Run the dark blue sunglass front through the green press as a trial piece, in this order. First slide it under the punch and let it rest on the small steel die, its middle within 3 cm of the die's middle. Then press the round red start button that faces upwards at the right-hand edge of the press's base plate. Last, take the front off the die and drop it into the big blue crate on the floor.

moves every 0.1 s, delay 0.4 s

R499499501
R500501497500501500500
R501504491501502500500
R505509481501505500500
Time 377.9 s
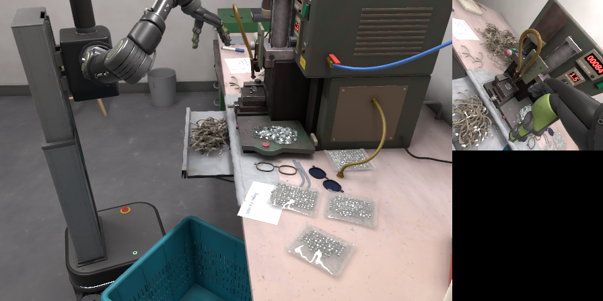C533 R487593554500600500594500535083t516498613i525600610m507602614r489602610l471598591e437581479

R512513472502507500500
R520516464503509499500
R525517461503509499500
R526518460502509499500
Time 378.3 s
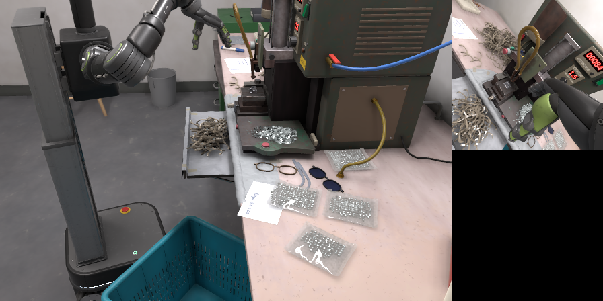C533 R488595550500600501595500531083t516498613i525600610m507602614r489602610l471598591e436585477

R527518460502510500500
R526518460503510500500
R527518459503510499500
R527518460502510499500
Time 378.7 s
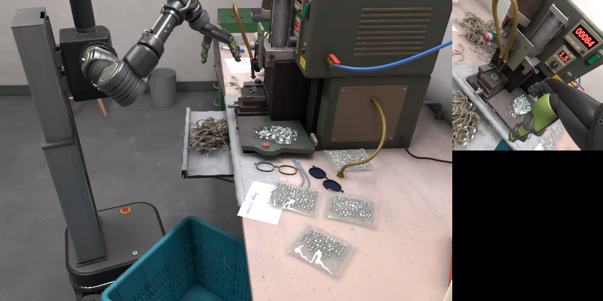C533 R499603532501600506598498517083t516498613i525600610m507602614r489602610l471598591e431596471

R527518460502510499500
R526518460503510499500
R526517460503510499500
R527518460502510499500
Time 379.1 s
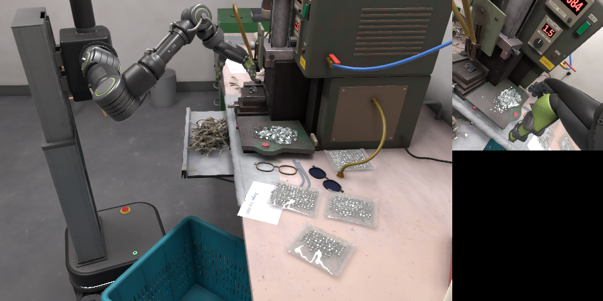C533 R511611514503599510600497502083t516498613i525600610m507602614r489602610l471598591e428604469

R527518460502510499500
R525517462503510499500
R524515464503509499500
R519511472502507499500
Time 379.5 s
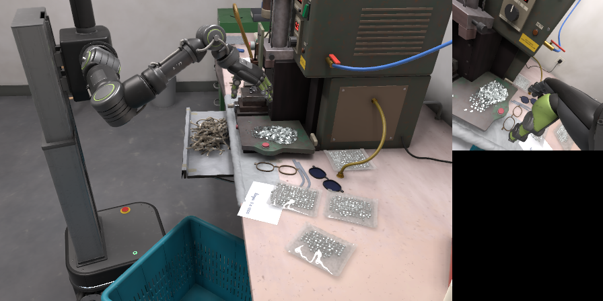C533 R521618499505599514599497490083t516498613i525600610m507602614r489602610l471598591e427606469

R514507481501505499500
R507504491500503499500
R502500498
hold
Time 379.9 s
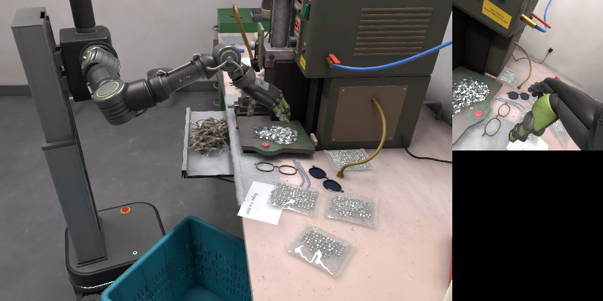C533 R531625484507598517597497477083t516498613i525600610m507602614r489602610l471598591e429604470

hold
hold
hold
R500498502
R499498502
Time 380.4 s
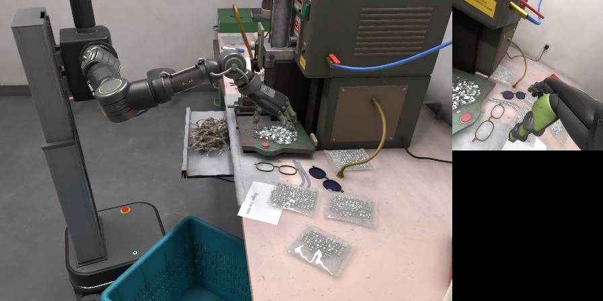C533 R533626481508598517597496475083t516498613i525600610m507602614r489602610l471598591e429604470

hold
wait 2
Rt506503501i500503499m500501500
Rt532522500i501508497m500508498r500503499
Rt551547488i502520488m499521491r498513494l497504498
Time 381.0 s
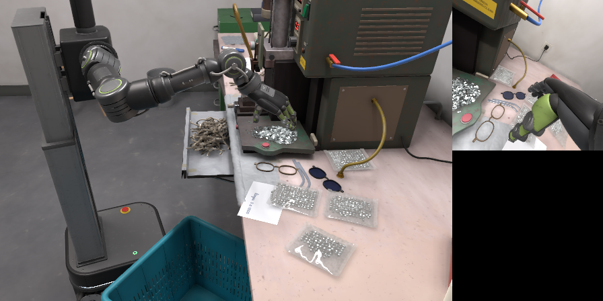C533 R533626482508598517597496475083t516498613i525600610m507602614r489602610l471598591e429604470

Rt546568470i503526481m499527486r496521487l494508495
Rt515575458i503524481m498525484r494526481l490513489
Rt490556465i502515486m499515489r495519484l490513487
Rt482531481m499508493r497511490l493508491
Rt488512494m500507493r498504495
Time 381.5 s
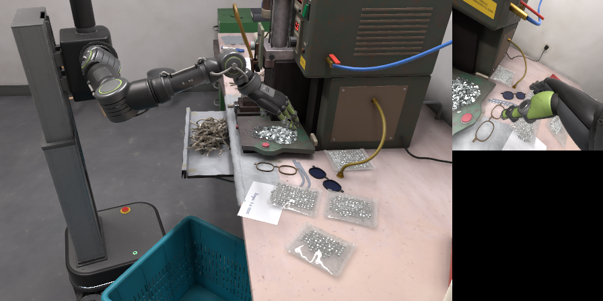C533 R533626482508598517597496475057t572549597i527620598m506625605r486615603l467602588e429604470

Rt493505499i500501498r499503496
R500501501t495503499r500500499
R500506501r500504496e500507500
R499513501l500502497e500515500
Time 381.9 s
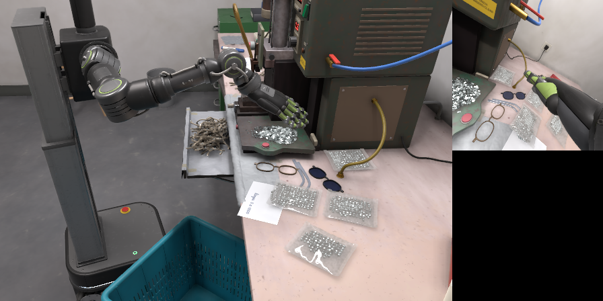C533 R533626482508598517597496475026t558592570i528631588m505638594r482629592l459611579e429604470

R499520501t498501499e500521500
R500525501t500501499r500500499e499523500
R499527501t499501500r500500499e499524500
R499524501e499522500
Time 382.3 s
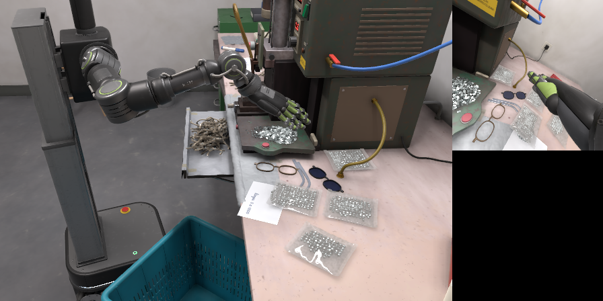C533 R533629482508598517597496475025t555594569i529631587m505640591r482630590l459611579e429607470

R499519501r499503496e500519500
R500516501t499500500e500518500
R499517501e500519500
R499517501e500519500
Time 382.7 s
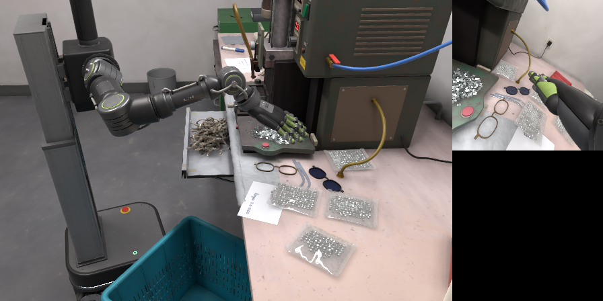C533 R533640482508598517597497475025t555594569i529631587m505640591r482629591l459611579e429616470

R500517500e500518500
R500517501r501500500e500518500
R499518501l500500499e500519500
R499517501e500519500
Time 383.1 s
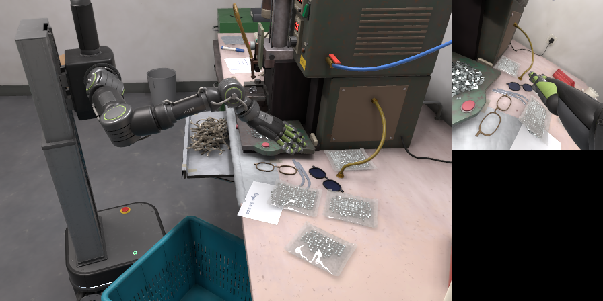C533 R533647482508598517597496475025t554594569i529631587m505640591r482630590l459611579e429624470

R499515501r500500499e501518500
R500511501r499503496l500500499e502516501
Rr499504495l499503497
hold
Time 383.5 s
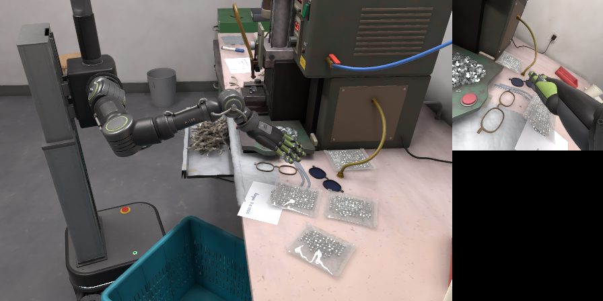C533 R533656482508598517597496475025t554594569i529631587m505640591r482629592l459610580e429632470

hold
hold
R499501500r500499500l500500499
R500501500
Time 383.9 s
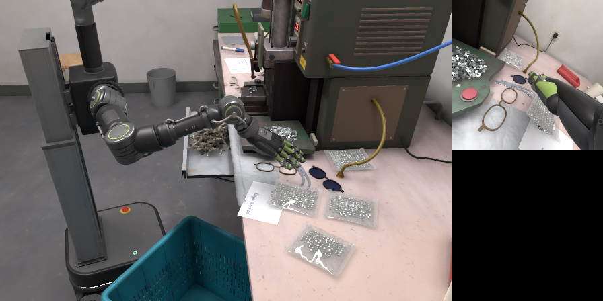C533 R533658482508598517597496475025t554594569i529631587m505640591r482630591l459612579e429636470

R504502501r500503496
R511505501l500500499
R522511500l500500499
R531515500500499500500
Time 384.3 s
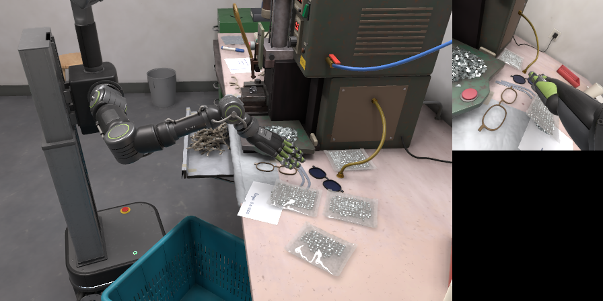C533 R533658482508598517597496475025t554594569i529631587m505640591r482628593l459611579e429636470

R538519500l499503496
R541521499500499500500r500499500
R539522499
R532521500r499503496
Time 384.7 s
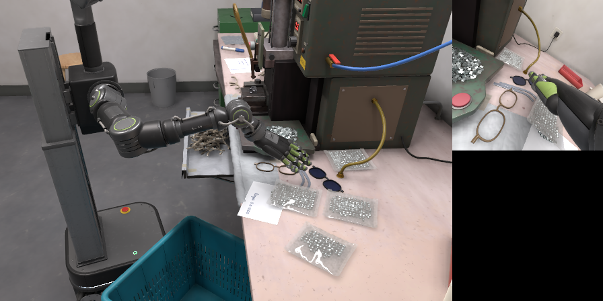C533 R541663482507598518597497476025t554594569i528631587m505640591r482630590l459609581e435630474

R520519501500500499500
R508515501
R501508500r500503496
Rr501500500
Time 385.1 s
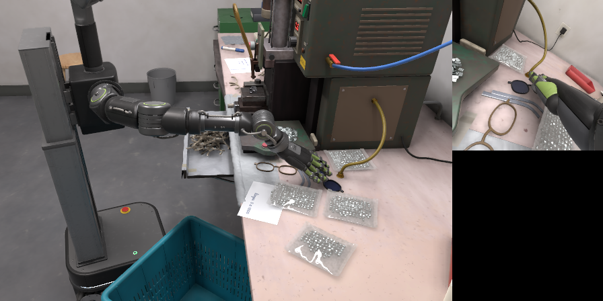C533 R557672481506598518597498477025t554594569i528631587m505640591r482628593l459611579e452626489

Rr500502498
Rr499502497
Rl500500499
Rr499502497
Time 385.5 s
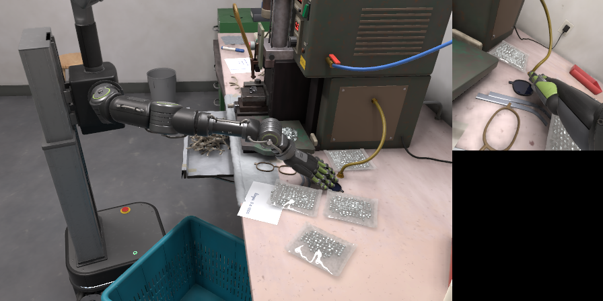C533 R559676481507598518597498477025t554594569i528631587m505640591r482631590l459611579e455628492

hold
Rr499502496l500500499
Rr499503496l500503497
Rr499503495
Rr499502495
Rr500502497l500500499
Rl500500499
R498501501r501499501
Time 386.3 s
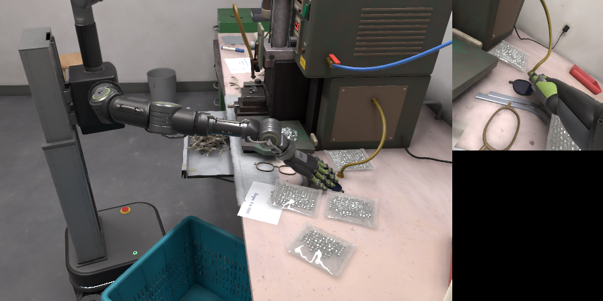C533 R559676481507598518597498477025t554594569i528631587m505640591r481632589l459611580e455628492

R498504501
R499505500
R499506500r500499501
R499498501
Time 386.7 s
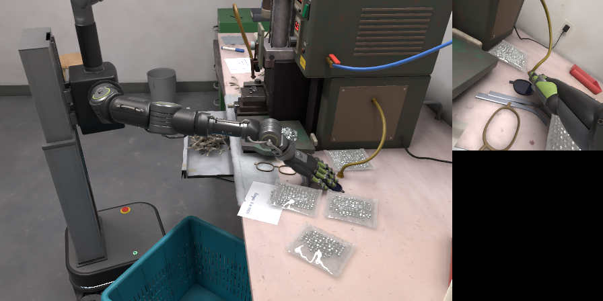C533 R559676481507598518597498477025t554594569i528631587m505640591r481634585l459612578e454628492

Rm499499501
Rr499499502
hold
hold
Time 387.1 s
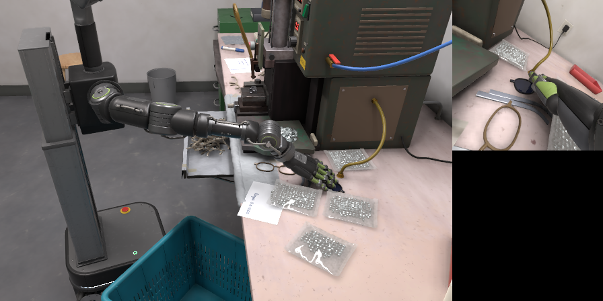C533 R559678481508598517597496477026t554594569i528631587m506641590r482633585l459612577e454629491

hold
R498500501
R493499503501501501500
R486499506501502503500
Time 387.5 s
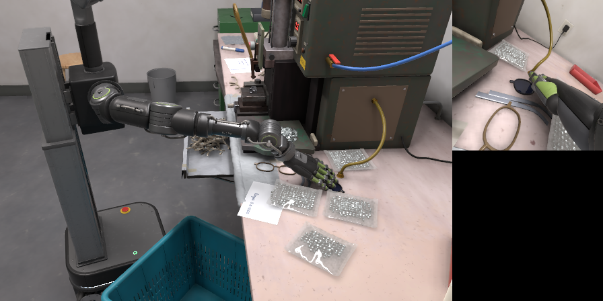C533 R559677481507598518597497477025t554594569i528631587m505641591r481633587l459612577e455629492

R481499508502503504500m500499501r500499501
R478499510502504504500
R477499511502504505500m500498502
R477498511503504505500r500498503
R481499510503505505500r500497503
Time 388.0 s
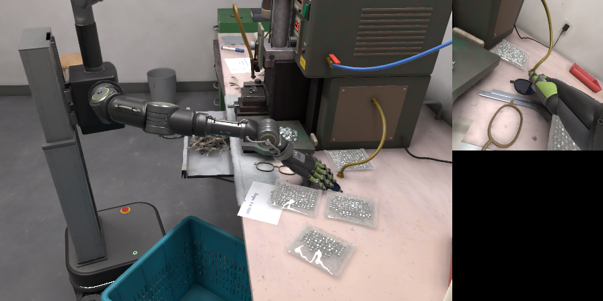C533 R556677483505598518597499475026t554594569i528631587m505641590r481634586l459612577e450626486

R484500510502506505500m500498503
R492501509502507504500r500496504
R500502507501507502500
R505503506501508502500m499496504
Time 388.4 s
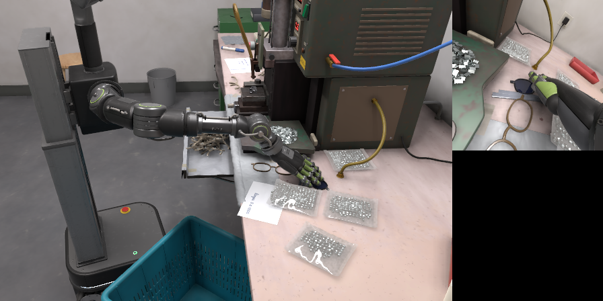C533 R547676487502598521595505469026t554594569i528631587m505641589r482634585l459612577e443625480

R506503506501508502500
R507504506501508502500m499497504
R507504506501508502500m499497504r500496505
R507504506501508502500
